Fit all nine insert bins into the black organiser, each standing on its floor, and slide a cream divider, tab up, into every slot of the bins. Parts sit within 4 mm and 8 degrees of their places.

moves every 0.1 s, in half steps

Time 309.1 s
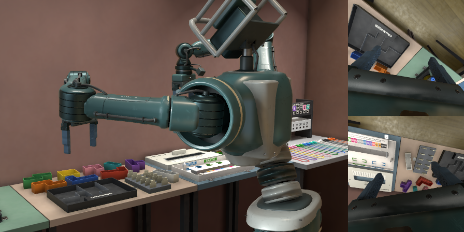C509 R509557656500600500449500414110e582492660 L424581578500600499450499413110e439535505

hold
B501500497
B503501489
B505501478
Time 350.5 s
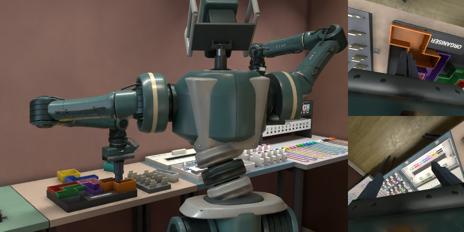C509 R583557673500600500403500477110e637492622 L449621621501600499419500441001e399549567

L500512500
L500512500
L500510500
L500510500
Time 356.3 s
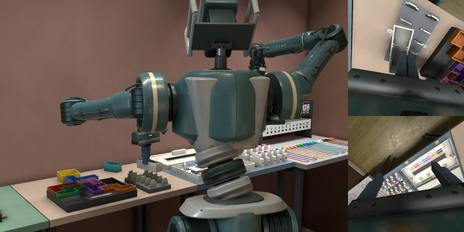C509 R583557673500600500403500477110e637492622 L469613648500600500430500428001e411553601

L416500434499516502500
L418500435499516502500
L421502437498514499500
L430502445498512499500
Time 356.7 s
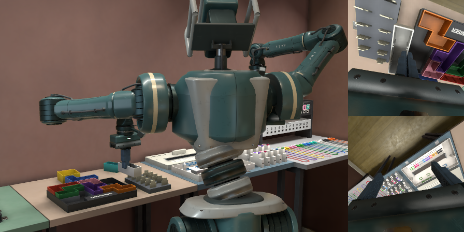C509 R583557673500600500403500477110e637492622 L451613634501600499422500437001e401549579

L453502462499510502500
L475506479
L490516493
L497520498
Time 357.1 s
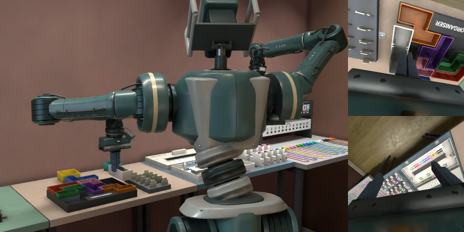C509 R583557673500600500403500477110e637492622 L444614629500600499420500441001e400548570

L500514500
hold
hold
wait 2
L499502502501502498500
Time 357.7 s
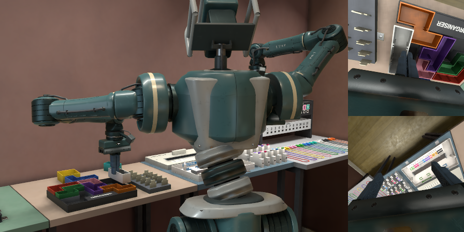C509 R583557673500600500403500477110e637492622 L444616629500600499420499440001e400549570

L501506503
L500510500
L500512500
L500510500
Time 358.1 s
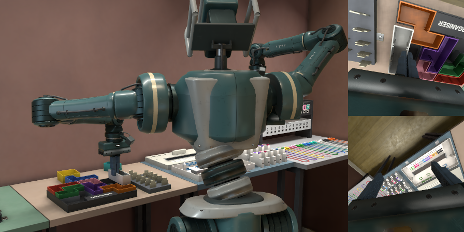C509 R583557673500600500403500477110e637492622 L444618629501600499419500441001e400549570

L500510500
L500510500
L500510500
L500510500
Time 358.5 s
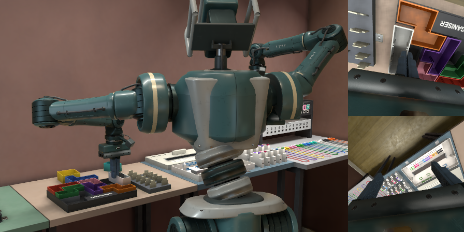C509 R583557673500600500403500477110e637492622 L444620629501600499419500441001e400550570

L500510500
L500510500
L500510500
L500510500
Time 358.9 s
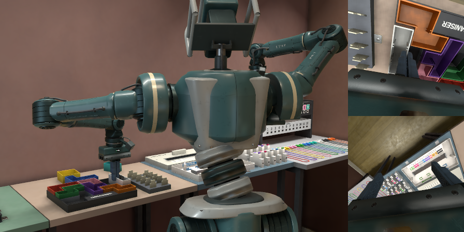C509 R583557673500600500403500477110e637492622 L444622629501600499419500441001e400551571

L500510500
L500510500
L500510500
L500510500
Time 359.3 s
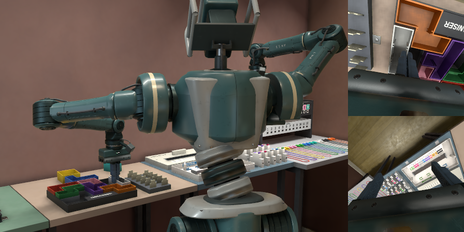C509 R583557673500600500403500477110e637492622 L444625629501600499419500441001e400551571

L500510500
L499508502
L499506502
L500504500
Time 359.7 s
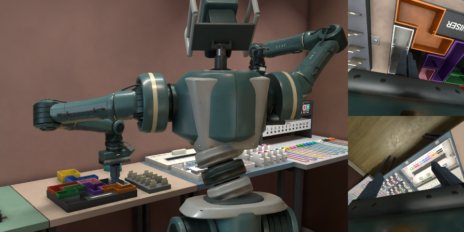C509 R583557673500600500403500477110e637492622 L444626629501600499419500441001e400552571

hold
hold
L500502500500500500515
L500498500
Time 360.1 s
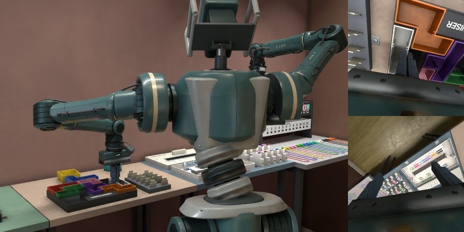C509 R583557673500600500403500477110e637492622 L444627629501600500419500441005e400552571

L500488500
L500476500
L501470503
L499468509500498500500
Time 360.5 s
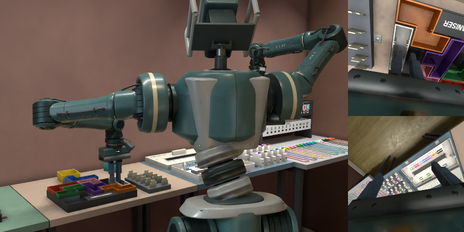C509 R583557673500600500403500477110e637492622 L444622630501600500419500441016e400551571

L495480530500494500500
L491494554500490500500e506498542
L485500578500484500500
L482498598500480500500
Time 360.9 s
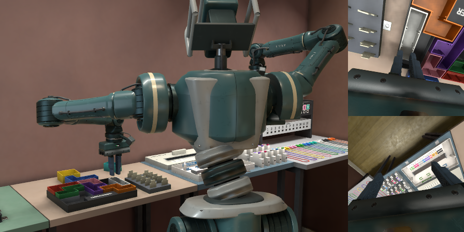C509 R583557673500600500403500477110e637492622 L442620641500600500424500435016e402551579

L481500607500478500500
L481500607500478500500
L481500607500478500500
L480498608502478501500
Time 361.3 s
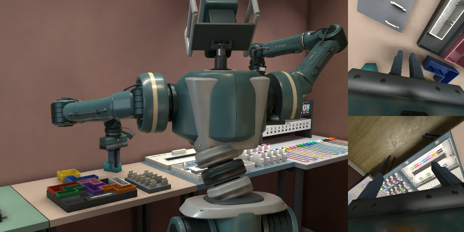C509 R583557673500600500403500477110e637492622 L438620664500600499436499423016e409554597

L481500607502478501500e549498582
L480502604500478500500
L482500593502482501500
L486502577502486501500
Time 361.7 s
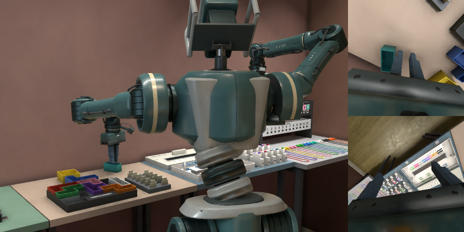C509 R583557673500600500403500477110e637492622 L435620687500600499449499414016e421554614

L490504548501490503500
L496508521
L496506507
hold
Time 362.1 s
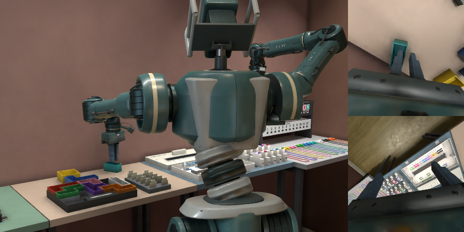C509 R583557673500600500403500477110e637492622 L434621693499600499453499412016e428555620

hold
hold
L500514500
L500526500501498498500
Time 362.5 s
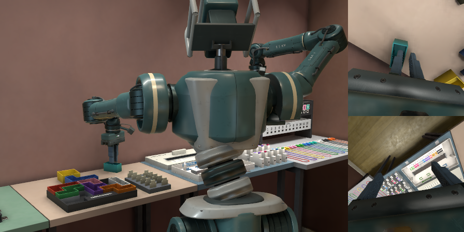C509 R583557673500600500403500477110e637492622 L433623694499600499453499412016e428555620

L500530500
L500526500
L500514500
L500506500
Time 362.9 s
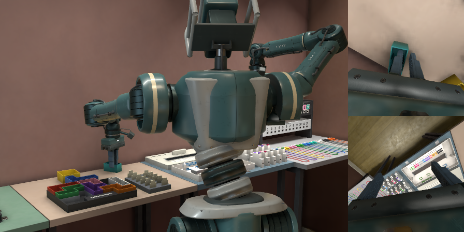C509 R583557673500600500403500477110e637492622 L433627694500600500453500412016e429558620

hold
hold
L500500500500500500484
hold
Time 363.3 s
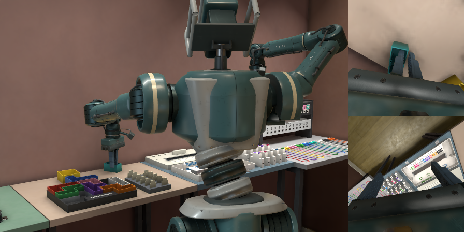C509 R583557673500600500403500477110e637492622 L433627694500600500453500412007e429558620

hold
hold
L501498498
L500490493500502500500
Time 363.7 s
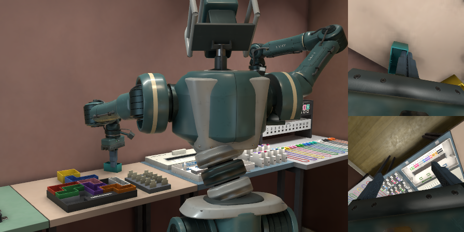C509 R583557673500600500403500477110e637492622 L434627693500600499453500412001e429558620

L496478483
L493458460500506500500
L490444434500510500500
L487448413500512500500e426468419
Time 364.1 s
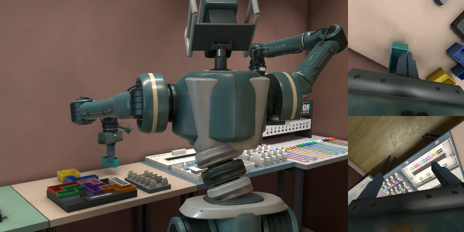C509 R583557673500600500403500477110e637492622 L432618682500600500448500415001e419554611

L488464401500512500500
L487484399500514500500
L486496396498514499500
L486500396498514499500
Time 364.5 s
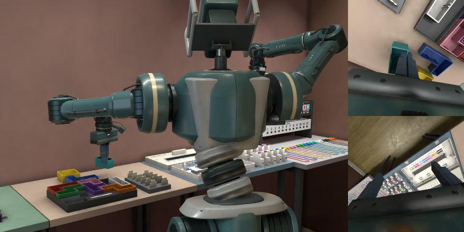C509 R583557673500600500403500477110e637492622 L429614663500600500441500419001e406551592

L486500396498514499500
L486502396498514499500
L486502396498514499500
L485502398498514499500
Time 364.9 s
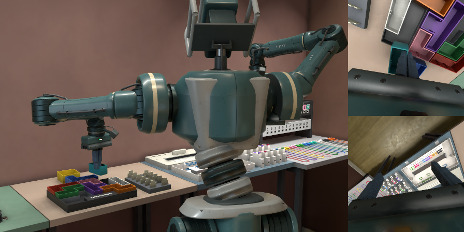C509 R583557673500600500403500477110e637492622 L425615638500600500432500427001e400548571

L485500398498514499500
L485502398498514499500
L487502399500514500500
L487502399499514502500
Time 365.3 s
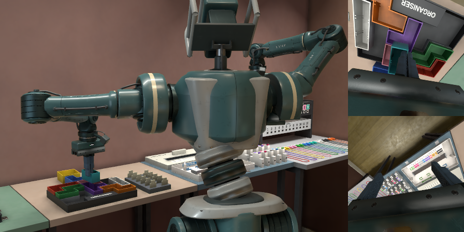C509 R583557673500600500403500477110e637492622 L422615615501600500424501435001e400543548

L486500403497512501500
L489500421498510499500e525476421
L494500444498508499500e521484445
L495506471e511496472
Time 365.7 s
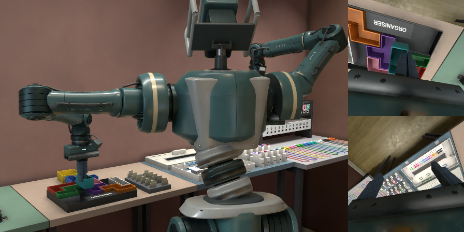C509 R583557673500600500403500477110e637492622 L420615600501600499420500440001e405537531

L499512487e503498488
hold
L498502499
hold
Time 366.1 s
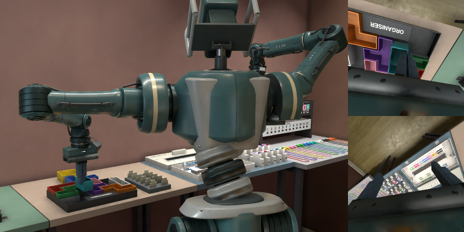C509 R583557673500600500403500477110e637492622 L420616599501600499420500440001e405537530

hold
hold
L502502501
L501504503
L501508503500502500500
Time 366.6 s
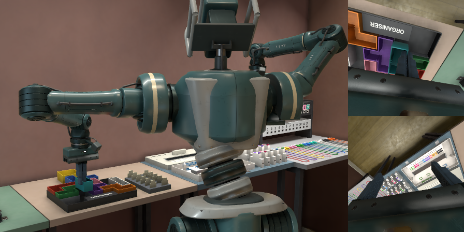C509 R583557673500600500403500477110e637492622 L420617600501600499420500440001e405537530

L500510500
L500510500
L502510501
L502510501
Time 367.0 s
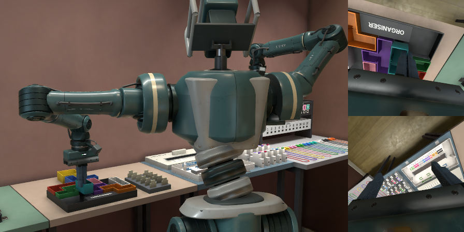C509 R583557673500600500403500477110e637492622 L420619600501600499419500441001e405537531

L500510500
L498510499
L500510500
L500510500
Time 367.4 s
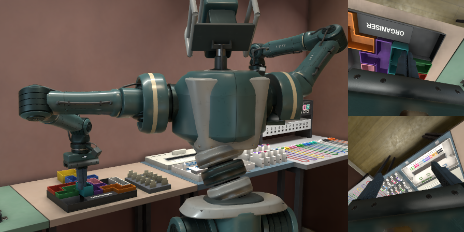C509 R583557673500600500403500477110e637492622 L420621600501600499419500441001e404538532

L500510500
L500510500
L500510500
L500510500
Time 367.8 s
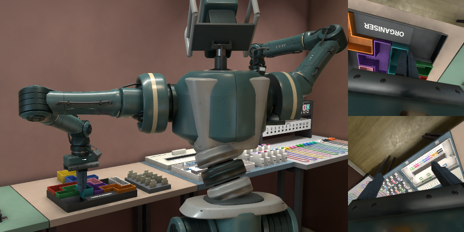C509 R583557673500600500403500477110e637492622 L420624600501600499420500441001e404538533

L500510500
L500510500
L500510500
L500510500
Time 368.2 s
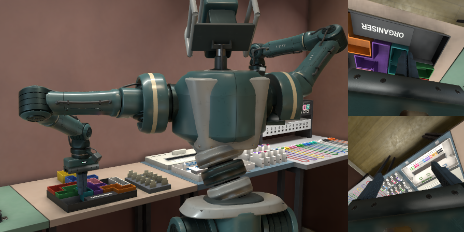C509 R583557673500600500403500477110e637492622 L420626600501600499419500441001e404538534

L500508500
L500506500
hold
hold
L500502500500500500515
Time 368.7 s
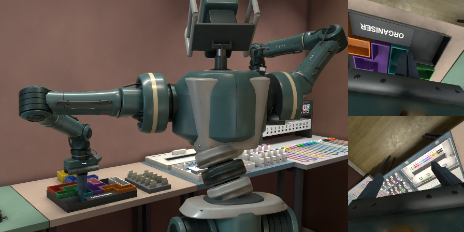C509 R583557673500600500403500477110e637492622 L420626600501600499419500441001e403538534

L500498500
L500488500
L500476500
L499470502
